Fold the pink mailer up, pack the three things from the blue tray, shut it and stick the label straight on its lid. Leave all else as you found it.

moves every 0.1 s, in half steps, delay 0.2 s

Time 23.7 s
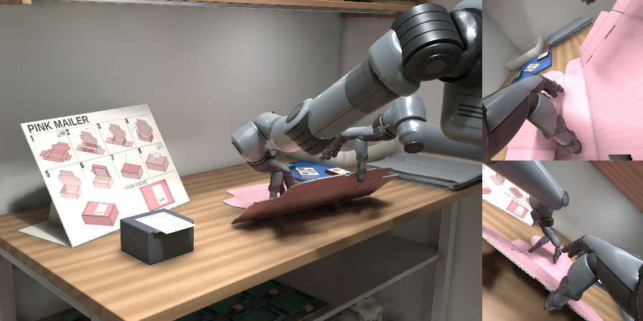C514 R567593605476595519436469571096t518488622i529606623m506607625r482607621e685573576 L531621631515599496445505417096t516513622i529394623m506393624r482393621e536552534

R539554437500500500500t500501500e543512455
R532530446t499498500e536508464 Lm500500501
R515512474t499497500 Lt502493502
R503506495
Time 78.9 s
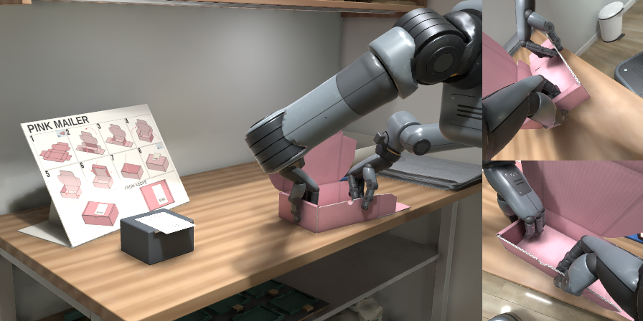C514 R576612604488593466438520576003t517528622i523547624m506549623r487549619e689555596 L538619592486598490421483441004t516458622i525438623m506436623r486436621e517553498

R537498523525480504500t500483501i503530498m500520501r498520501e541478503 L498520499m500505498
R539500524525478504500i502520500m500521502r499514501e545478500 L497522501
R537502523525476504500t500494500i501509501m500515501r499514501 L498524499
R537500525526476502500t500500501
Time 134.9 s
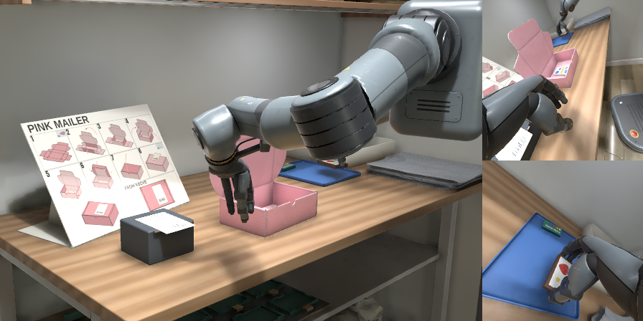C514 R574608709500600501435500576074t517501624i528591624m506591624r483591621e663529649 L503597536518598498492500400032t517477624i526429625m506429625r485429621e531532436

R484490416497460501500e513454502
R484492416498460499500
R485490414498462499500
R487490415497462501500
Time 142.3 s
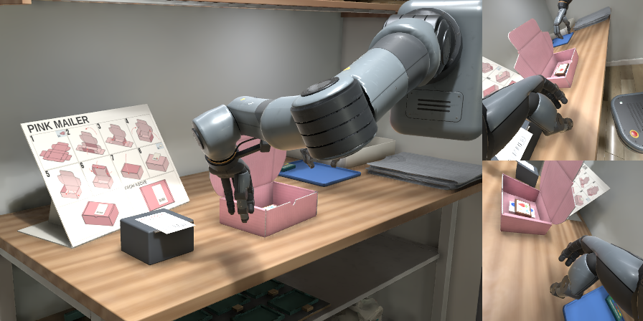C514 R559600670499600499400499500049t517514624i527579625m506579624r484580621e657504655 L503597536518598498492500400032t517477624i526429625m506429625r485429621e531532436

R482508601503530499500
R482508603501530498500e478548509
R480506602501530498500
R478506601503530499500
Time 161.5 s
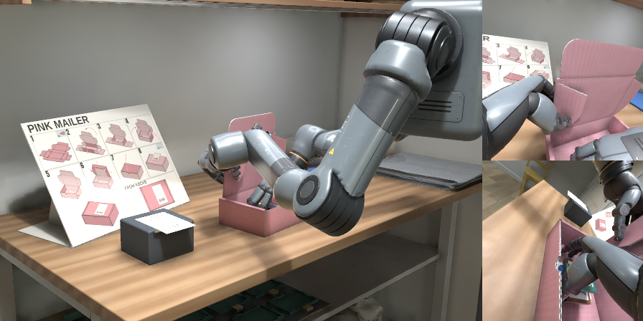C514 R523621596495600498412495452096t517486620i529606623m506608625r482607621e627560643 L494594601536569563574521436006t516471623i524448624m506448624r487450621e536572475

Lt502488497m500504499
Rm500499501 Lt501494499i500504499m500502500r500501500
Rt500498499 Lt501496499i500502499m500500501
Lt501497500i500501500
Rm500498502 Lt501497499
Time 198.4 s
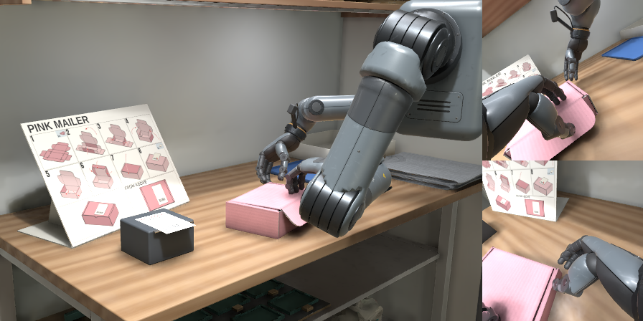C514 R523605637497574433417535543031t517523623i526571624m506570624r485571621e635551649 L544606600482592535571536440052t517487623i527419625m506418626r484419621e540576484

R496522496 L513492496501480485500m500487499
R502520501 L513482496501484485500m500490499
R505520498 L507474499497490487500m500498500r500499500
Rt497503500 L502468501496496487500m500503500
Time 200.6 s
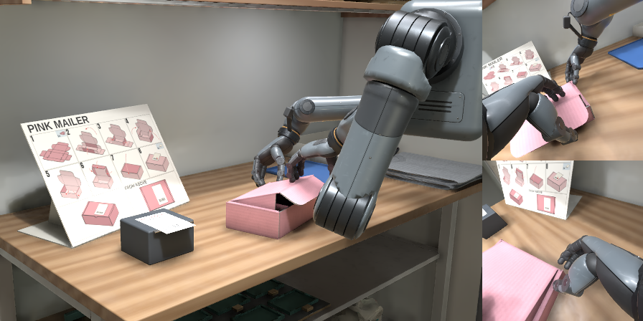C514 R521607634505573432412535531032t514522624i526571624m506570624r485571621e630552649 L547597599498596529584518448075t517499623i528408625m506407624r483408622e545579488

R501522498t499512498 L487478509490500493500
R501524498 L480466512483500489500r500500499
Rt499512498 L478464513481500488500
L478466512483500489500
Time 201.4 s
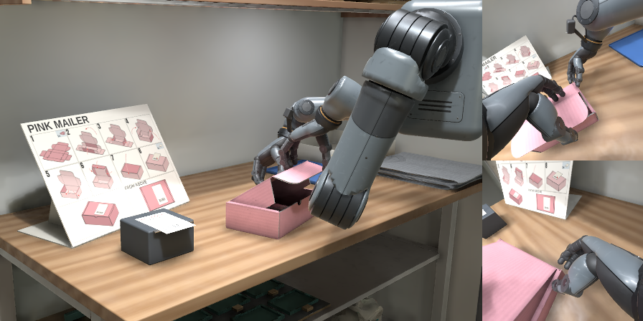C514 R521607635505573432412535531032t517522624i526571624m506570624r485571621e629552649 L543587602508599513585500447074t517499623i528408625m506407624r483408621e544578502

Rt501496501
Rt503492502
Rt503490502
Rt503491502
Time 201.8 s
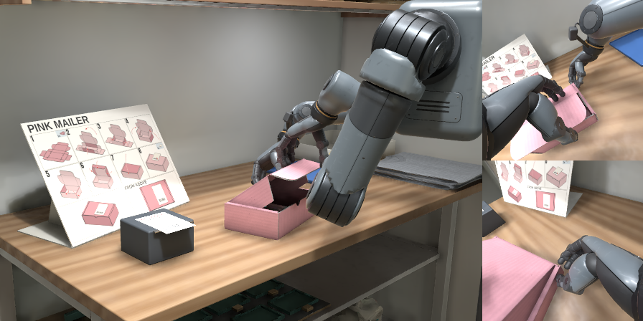C514 R521610634505574432412535532024t515530622i526571624m506570624r485571621e630553649 L542586602509599512585499447074t517499623i528408625m506407624r483407621e544578502

Rt501495501
hold
R503498499 L504500497
R504498497
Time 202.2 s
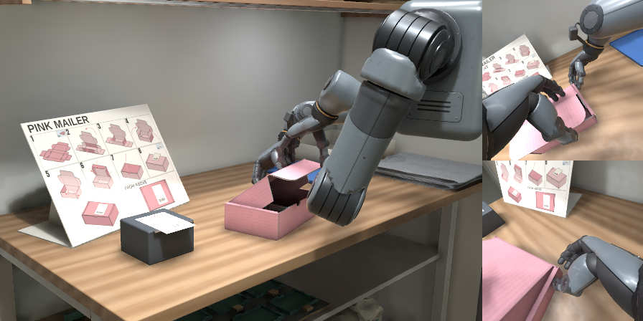C514 R521610634505574433412535532031t517523624i526571624m506570624r485571621e630553649 L542586602509599512585499447074t517499623i528408625m506407624r483407621e544578502

L501500498
Rt500501500
hold
Lt500496500i500503500m500503500r500502500
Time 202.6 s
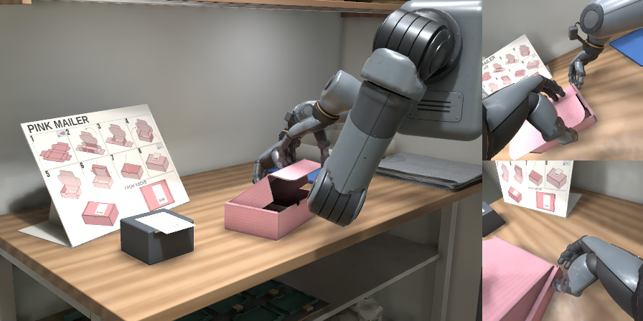C514 R521610634505574433412535532031t517522624i526571624m506570624r485571621e631553649 L542586602509599512585499447074t517499623i528408625m506407624r483407621e545578502

L496500496500498500500t500490500i499509500m500508500r501508500
L493502492t500486500i499513500m500512500r501512500
L492502494498498499500t500487500i499513500m500512500r501512500
L494500499496498498500t500489500i499512500m500504500r501512500
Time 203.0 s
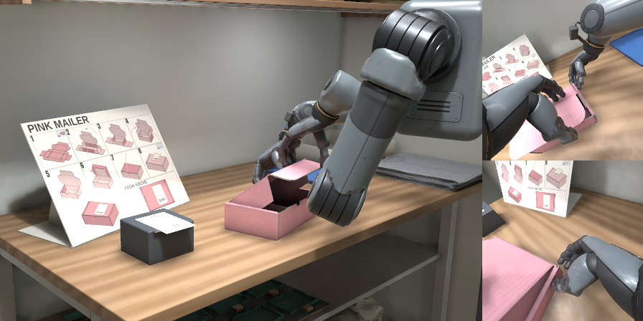C514 R521610634505574433412535532031t517523624i526571624m506570624r485571621e631553649 L541586601509599512585499448059t517491623i527416625m506414624r484414621e544578501

L494500504498500499500t500490500i499510500m500496500r501512500
L494500504504500502500i500505500r500501500
L495502502509500505500t500499500i500504500r500497500
L498504499512500508500t500498500e491498478
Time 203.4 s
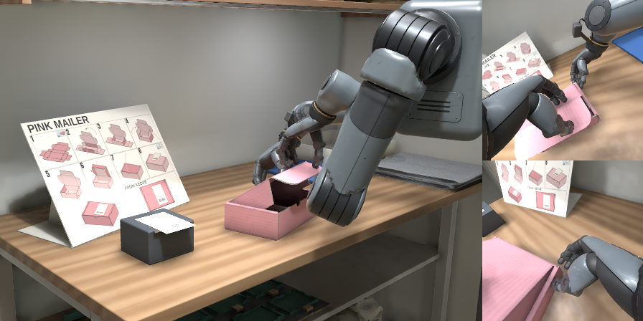C514 R521610634505574433412535532031t517523624i526571624m506570624r485571621e631553649 L540586601510599511585498448041t517479623i526428625m506417624r485426621e544578502

L498506499517500511500t500499500m500502500r500501500
L496506500522500514500t501489498i500506499m500505500r500502500
L496508498527502518500t502477493i499513496m500509499r500504499
L496510498528504521500t503469489i499518494m500511498r500505499
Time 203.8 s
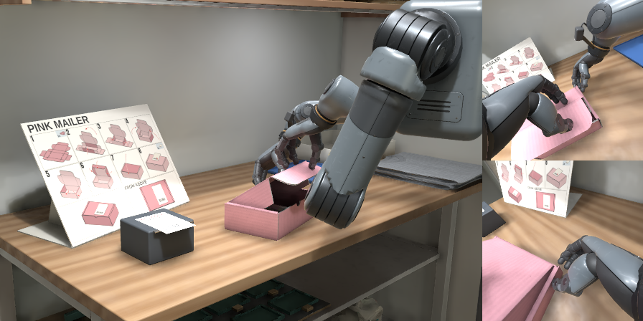C514 R521610634505574433412535532031t517523624i526571624m506570624r485571621e631553649 L539587602501597524585511449036t517476623i525431624m506416624r485424621e543578495

L496510498527504518500t503475490m500510498
L496508498527504518500t501489496i500504499m500507499r500503500
L497506501523504516500t498523507i501487504m500505502r500502501e492492462
L496506500521504515500
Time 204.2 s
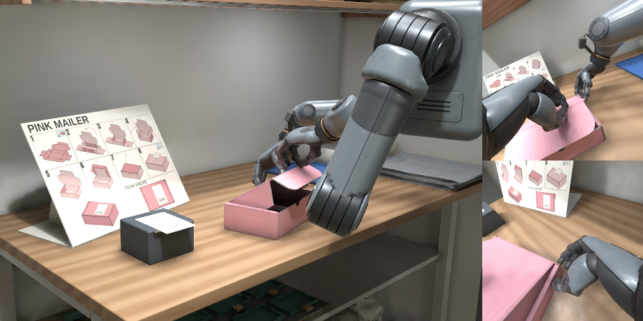C514 R521610634505574433412535532031t517523624i526571624m506570624r485571621e631553649 L538588602490591541581531450001t518453616i524443621m506427622r485428620e542577484

L496506500521504515500t499522507
L498508499520504517500t499514503r500501500
L503510499519502521500t500508501
L504514497515500523500t500506500e496496489
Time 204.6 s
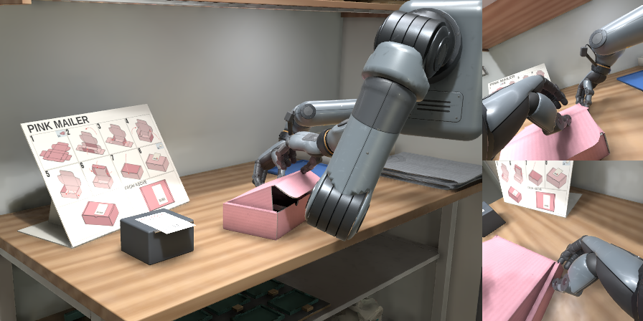C514 R521610634505574433412535532031t517523624i526571624m506570624r485571621e631553649 L536589603481581556575549455027t517475623i525431625m506430625r485430621e541575478

L504514497513500522500t500503500
L503514499512500520500t499500500
L503514499512500517500t500498500
L501512498510500516500t500496500
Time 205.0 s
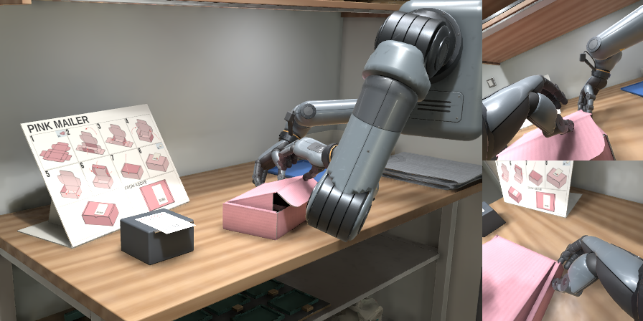C514 R521610634505574433412535532031t517523624i526571624m506570624r485571621e631553649 L537591602469570564565565461035t517482624i526431625m506431625r485430621e541575476

L500508500507500513500t500495500
Ri500498500 L497506501504500506500t500495500
Lt500495499
Ri500497500
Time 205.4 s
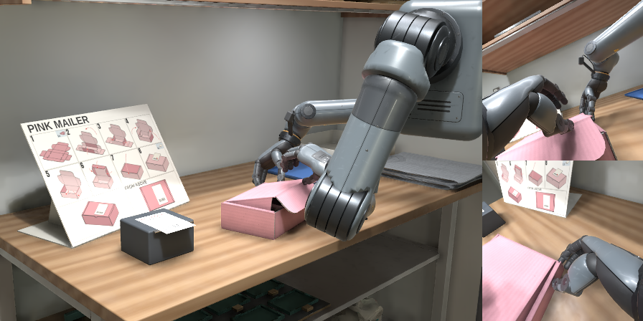C514 R521610634505574433412535532031t517523624i526572625m506570624r485571621e631553649 L538593602462562569557574465032t517479624i526431625m506431625r485430621e540575476

L497500501t499496499
hold
Ri500498500
hold
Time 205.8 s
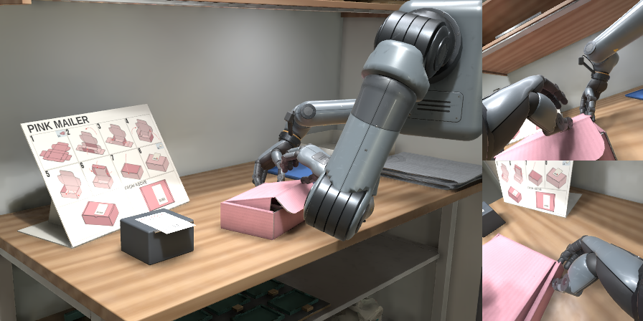C514 R521610634505574433412535532031t517523624i526571625m506570624r485571621e631553649 L537593602462562569557574465028t517475623i526431625m506431625r485430621e540575476

R500498500 L497500501t500503500i500497500m500497500r500497500
R499492502 L493498501494502490500t500510500i501491500m500491500r499492500
R499486502 L490496502489504481500t500518500i501486500m500486500r499488500
R498482504 L493492501487502478500t499525499i502483500m500483500r499486500
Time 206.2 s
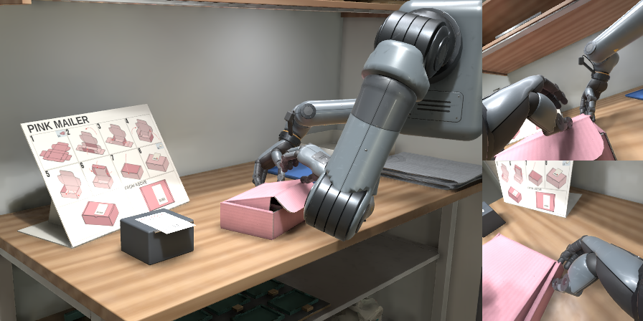C514 R521609634505574433412535532031t517523624i526571625m506570624r485571621e631553649 L537593602464564568559572464033t517477623i526428625m506428625r485427621e540575476

R496482503i500501500 L498488499485500477500t500530498i502482500m500482500r499484500
R496482500 L500486500485500477500t500526497i501486500m500486500r499485500
R494486495 L500486500486500479500t500518497i501492500e497502510
R489494490 L499486502483496480500t500503500e496504521
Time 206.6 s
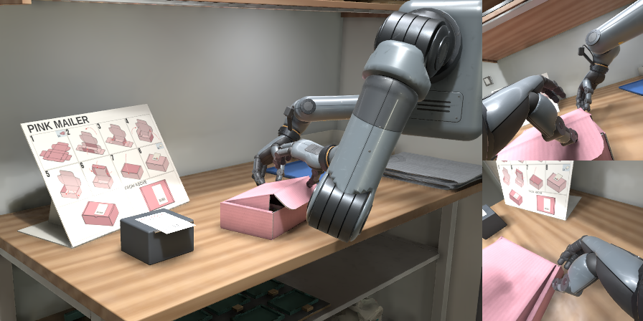C514 R520605634505574433412535532030t517523624i526570625m506570624r485571621e630552650 L536591602479578559571554455089t517511622i528405625m506405625r483407621e542575475

R487500487500502500500 L499486502478494482500t500492502
R489502490 L504488502475494483500t500488503
R495502493 L506490501475496483500
R497500496 L504490500475496483500
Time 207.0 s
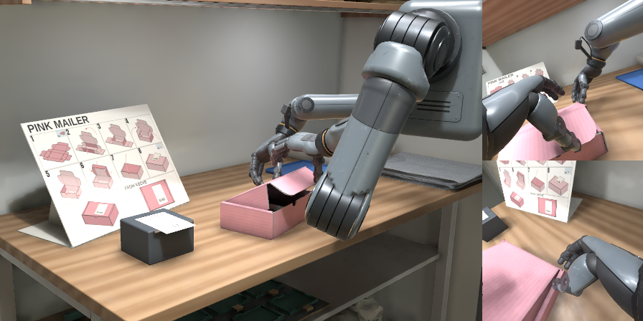C514 R518605632504574433412535533031t517523624i526571625m506570624r485571621e629552649 L537589602489589545579535450086t517506623i528404625m506404625r483404621e542576481

L503490499476496486500
R498500499t499499500 L504494500483498489500
L504496497491500495500
L504496497495500497500
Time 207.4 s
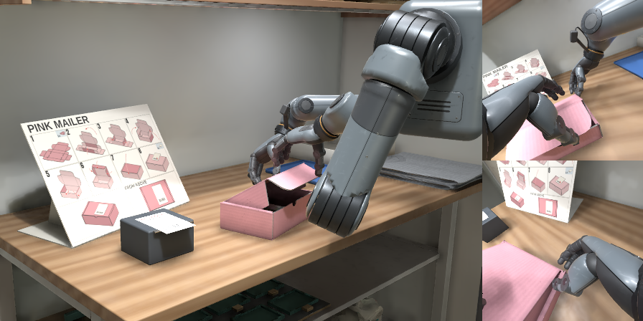C514 R518605632504574433412535533031t517523624i526571625m506570624r485571621e628553649 L538588601497595532583520448083t517503624i528404625m506404625r483404621e543578489

L504496497495498497500
L505498498493498496500
L505498498495500497500
Rt501500500
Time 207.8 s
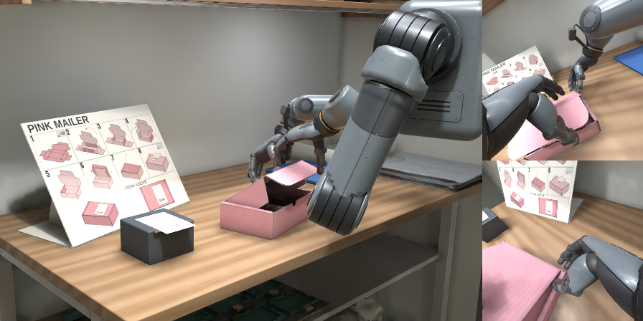C514 R518605632504574433412535533031t516523624i526571625m506570624r485571621e628553649 L540587601499596527584515447083t517503624i528404625m506404625r483404621e543578492

L501500498
hold
hold
hold
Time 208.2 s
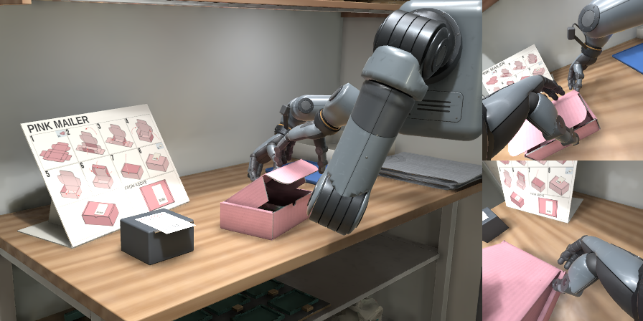C514 R518605632504574433412535533031t517523624i526571625m506570624r485571621e628553649 L540587600500596526584515447083t517503624i528404625m506404625r483404621e543578492

R501506498 L499502497502500501500t500495500i500505500m500505500r500505500
R502512496 L498504495504500502500t500489500i499511500m500511500r501511500
R504516496 L497504496505502503500t500489500i499511500m500512500r501511500
R504516496 L496504500507502504500t500489500i499511500m500512500r501511500
Rt499501500 L497506501511502505500t500489500i499511500m500512500r501512500
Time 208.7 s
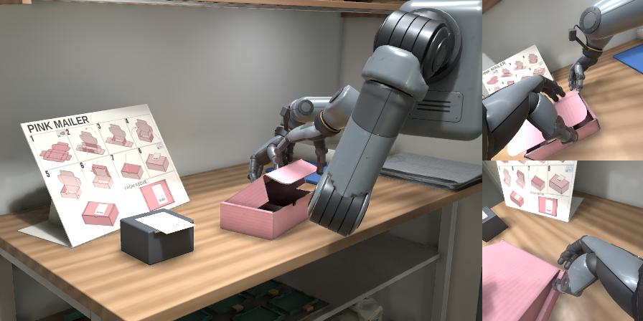C514 R518606631504574433412535533032t518522624i526571625m506570624r485571621e628553649 L539587600498596529583517447065t517494624i527413625m506413625r484413621e543578490

Rt497502500 L496508503513500509500t500501500i499511500m500509500r500499500e493496474
L495512502521502513500t500504500i499512500m500497500e492494467
Rt496502500 L493514501525504517500t501494499i500501499m500501499r500501500e495494457
Rt496503499 L494514499525504517500t501477497i500506498m500505498r500502499e499492457
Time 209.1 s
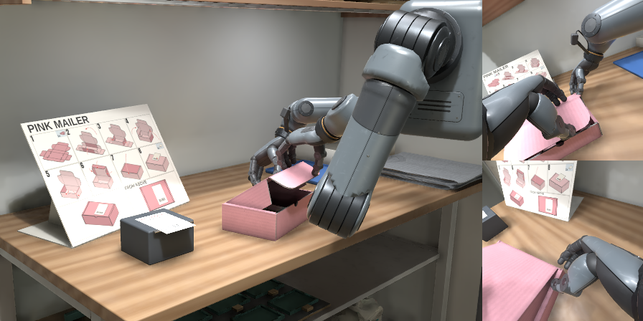C514 R518607631504574432412535533032t519522624i526571625m506570624r485571621e628553649 L538589601491591541580531449053t517493624i526428625m506420625r484416621e542577484

Rt495503499 L493512501525504517500t502464494i499511497m500512498r500504499e499490462
L495514502525504522500t503464493i499515497m500511498r500505499e498492468
L494516504522504522500t503465492
Rt495503500 L493516505518502522500
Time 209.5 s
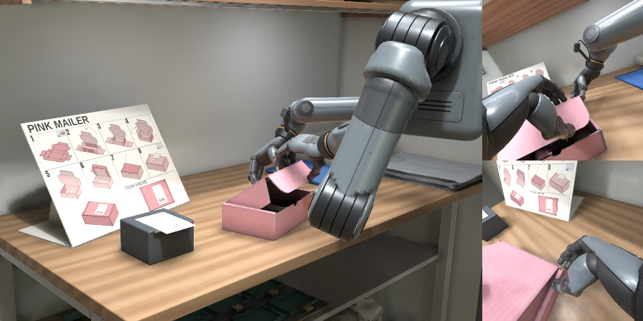C514 R518606631504574432412535533031t518522623i526571625m506570624r485571621e628553649 L537591601479579558572552455047t515487624i526426624m506422624r484420620e542575476

L493514505515502523500r500504500
L495512506512502520500r500504500
L495510506510500516500
L492508507507500513500
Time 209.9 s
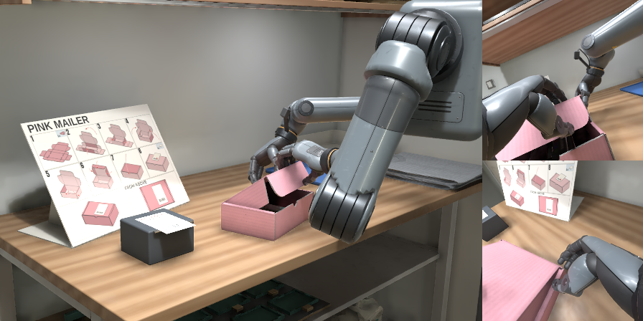C514 R518606631504574432412535533031t517523624i526571625m506570624r485571621e628553649 L536592601469568566563567460045t515486624i526426624m506424624r485422620e541575474

L492506507505500507500
Rt497503499 L492504507502500505500
L492504507502500505500t506468492i499516497r500503500
hold
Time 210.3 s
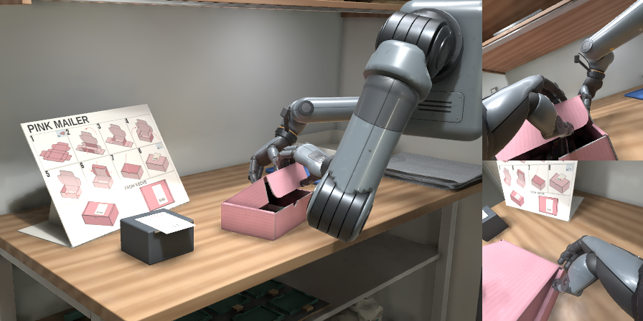C514 R518606631504574432412535533031t516523624i526571625m506570624r485571621e628553649 L536592602464562569557574464044t514486624i526426624m506424624r485423620e541574474

hold
hold
R501514498 L495502506497500496500t505474495i499512498m500505499
R501516498 L496502504496500491500t505478496i499509498m500504499r500501500
L496502504494500490500t505482497i499507499m500503500
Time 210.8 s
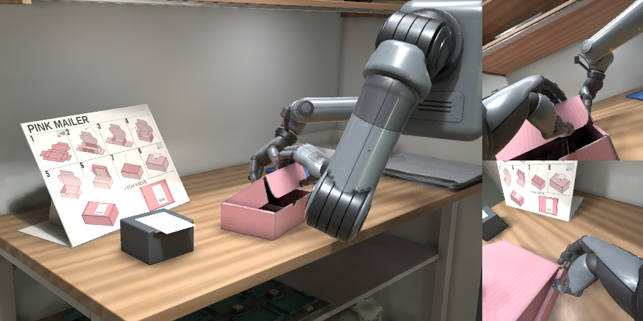C514 R518606631504574432412535533031t516523623i526571625m506570624r485571621e628553649 L535592602463561570556575464044t515486624i526426624m506425624r485424621e540574475

R501518498 L496500504494500490500t505484498i500506499m500502500
L496500504494498490500t504486498r500501500
L496502504494498490500t504487498i500506499
Rt497505500 L496502504496498491500t504487499i500505500m500502500
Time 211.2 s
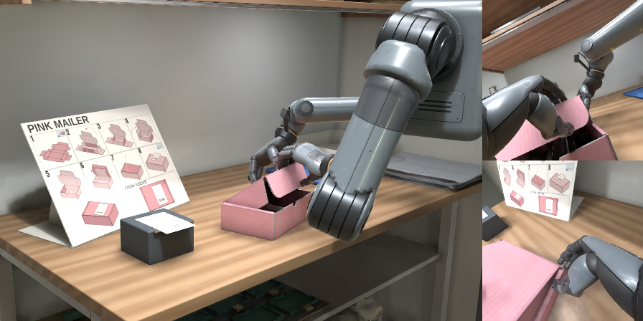C514 R518607631504573432412535533033t517521623i526571625m506570624r485571621e628553649 L536592601467566567561569461046t515487624i526426624m506424624r485423621e541575474

L496502504496500494500t504488499r500501500
Rt497506499 L496502504i500504500
L496502504499498497500
Lm500501500
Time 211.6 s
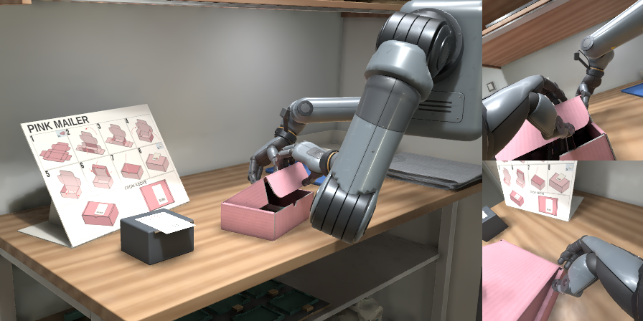C514 R518607631504573432412535532033t517521624i526571625m506570624r485571621e628553649 L536592601470569566563566459047t516488624i526426625m506424624r485423621e542575473

Rt497507499 Lt503488499i500503499
Lr500501500
Lt503485498i499507499m500505499
L495502506499500497500t503481498i499509499m500507499
Rt498508499 L493498505497498492500t504471494i499515497m500510498r500502500
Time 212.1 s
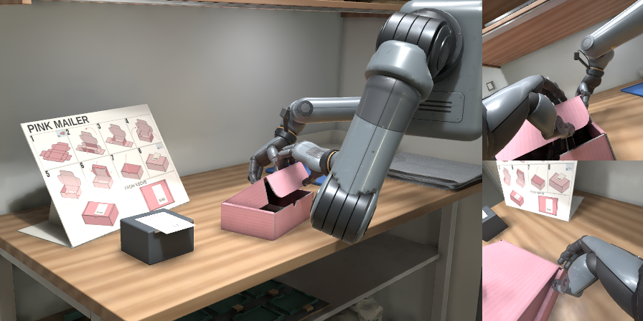C514 R518607631504573432412535532032t517522624i526571625m506570624r485571621e628553649 L536592601470570565563566459046t516488624i526426624m506424624r485422621e542575474

L490494506493498487500t505463491i499518496m500511498r500504499
L492494507493500487500t505462490
L492496507494500490500t506461490i499518496m500511498
Rt497508499 L493498505r500503500
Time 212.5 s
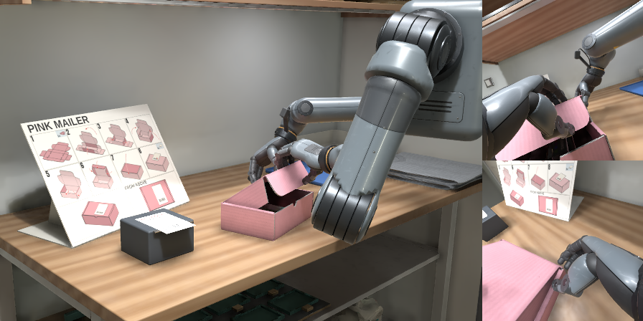C514 R518607631504573432412535532032t517522624i526571625m506570624r485571621e628553649 L535591602474573563567560457045t515488624i526427624m506425624r485423621e542575474

L493500505r500503500
Rt497509499
hold
hold
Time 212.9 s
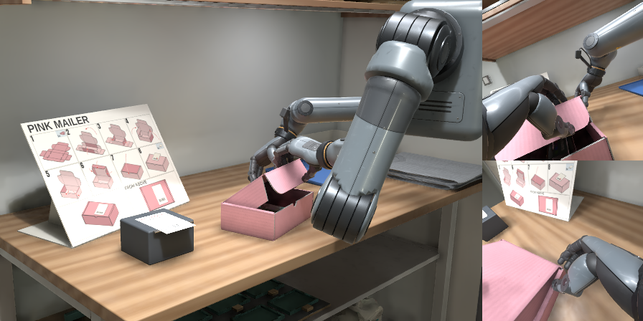C514 R518607631504573432412535532032t517522624i526571625m506570624r485571621e628553649 L535590602475575562569558457045t515488624i526428624m506425624r485423621e542575474

Rt497509498 L492506507488494494500t503479497i499509498m500505499r500502500e500506522
L487506512474488489500t500501500i500501500m500501500r500501500e504512540
R502518496 L485510512468486484500i500499500m500499500r500499500e508514551
L484512514466488483500t500501500i500497500m500498500r500498500
L484512514467492481500i500496500m500496500r500497500
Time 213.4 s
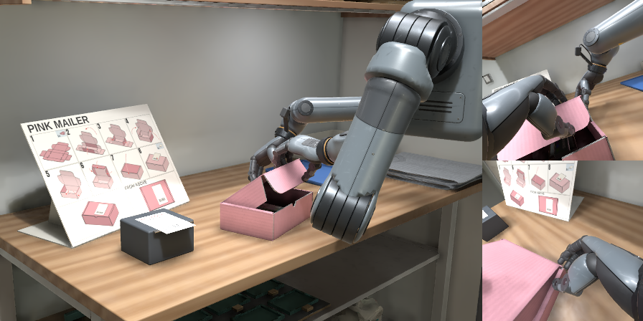C514 R518606631504573432412535532029t517525623i526571625m506570624r485571621e628553649 L534590602476582552573550454047t515491624i526429624m506426624r485423621e543577481

Rt496506499 L485508512471496478500t501499500i500496500m500496500r500496500
Rt496506499 L486506511477498479500t502500499i501492500m500492500r499494500
Rt496505499 L487504509483498480500t502496500i501493501m500493501
L490504506487498482500t502497500i500500501m500499500r500501500
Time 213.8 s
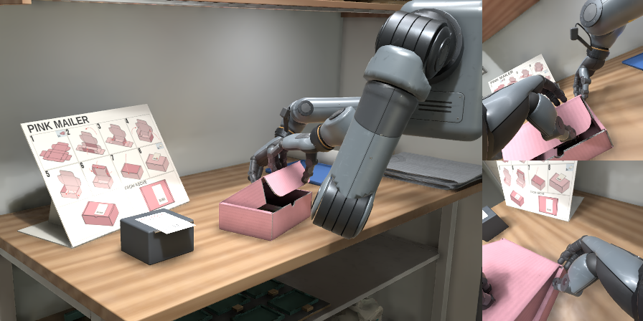C514 R518606631504573432412535532030t517524623i526571625m506570624r485571621e628553649 L532593604488595530582526449057t515495624i526423624m506420624r484419621e544578491

L493502505491500487500t502492501i499506500m500504500r501508500
Rt496505499 L494502504495500493500t501492500i499508499m500506499r500501500
L494504504497500496500t501492500r500501500
Rt496504499 Lm500503500r500501500
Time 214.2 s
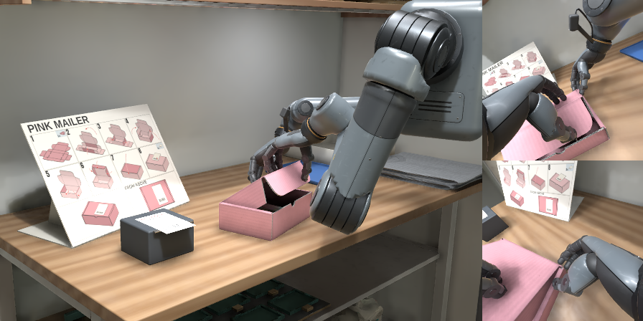C514 R518607631504573432412535532030t517524623i526571625m506570624r485571621e628553649 L531593604498597523584514448057t517495624i526424625m506419624r484420621e544579495

Lt500492500r500501500
Rt495504499 Li500501500
Lr500501500
Rt495504500 Lt500494500
Rt495503500 L493504505499500497500t500496500i500500501
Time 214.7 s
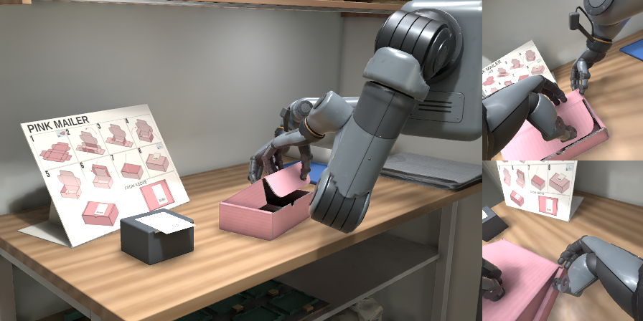C514 R518607631504573432412535532030t517524623i526571625m506570624r485571621e628553649 L531593605498597523584514448055t517494623i526426624m506420624r484420621e544579495

L487506507498500495500t500497500i500499500m500502500
L484508510495500493500m500501500
L484510510495500493500t501496500
L490514506
Rt495502499 L495516502500500500500t501493500i500501500
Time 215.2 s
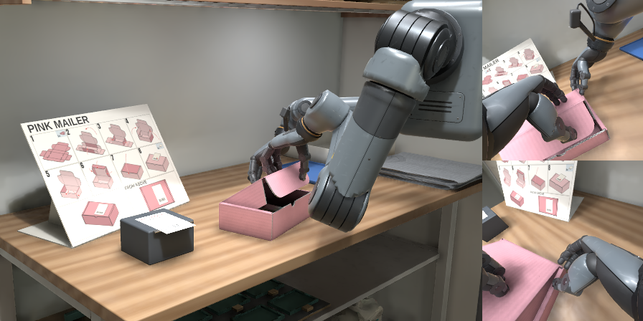C514 R518606631504573432412535533030t517524624i526571625m506570624r485571621e628553649 L530593606501598520585510447058t516497623i526425624m506421624r485421621e544578497

L498516499503500504500t501490500i500502500m500502500r500501500
L498514499
L498512499502498501500
hold
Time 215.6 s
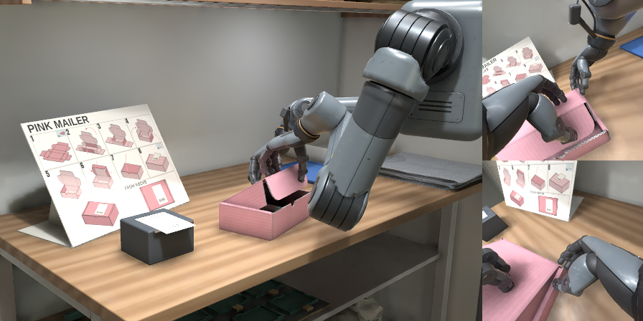C514 R518607631504573432412535532030t516524623i526571625m506570624r485571621e628554649 L529595606500598521584512447058t516497623i526426624m506420624r485421621e544578496

Rt497502500
Lt501493500i500499500
L495508502t501494501m500501501
Rt497501500 Lt501495501
L495508502i500499501
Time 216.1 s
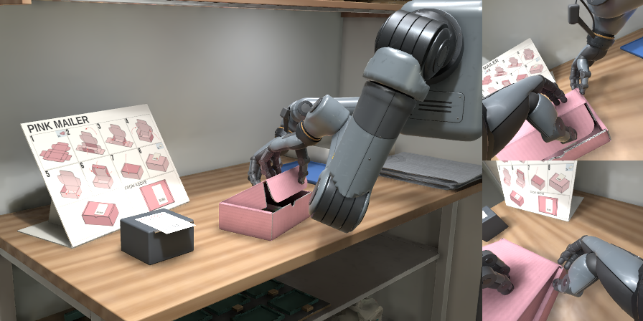C514 R518607631504573432412535533030t516524623i526571625m506570624r485571621e628554649 L530595606499598522584513448057t516497623i526426624m506420624r485421621e544578496

R503518495 L490508506496500494500t501492500i500500501
R503520495 L485510508496500491500t501489500i500502500m500502500
L484510510495500488500
Rt497501500 L486512506494500490500
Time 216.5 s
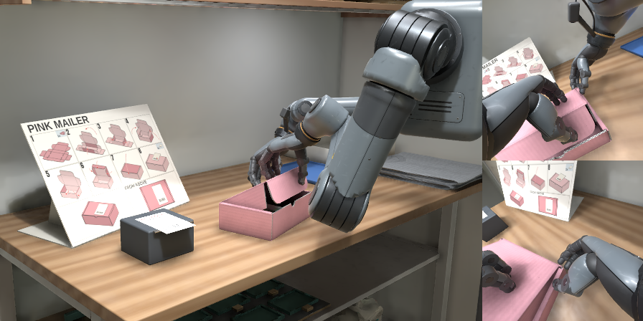C514 R518607631504574432412535533031t516523623i526571625m506570624r485571621e628554649 L529596606501598521584511447060t516499623i526425625m506420624r485421621e544578497

R503520495 L492518503499498497500
L498524499504498504500
L502524496505500507500e499500479
L502526496507500508500
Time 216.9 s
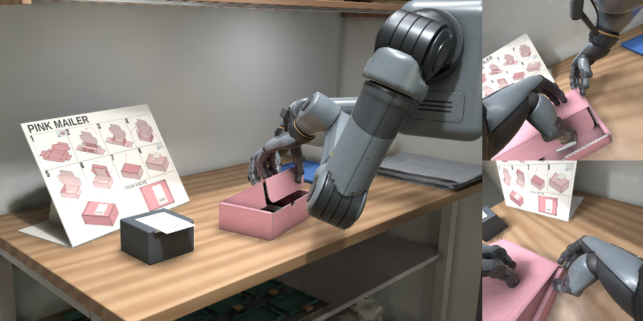C514 R518607631504573432412535532031t517523624i526571625m506570624r485571621e628554649 L527597607502598520585509448057t516498623i526427624m506422623r485421621e544578497

L501524498507500508500
L501524498504500506500
L500520500501498503500t501491501i500499500
L497514501501498498500
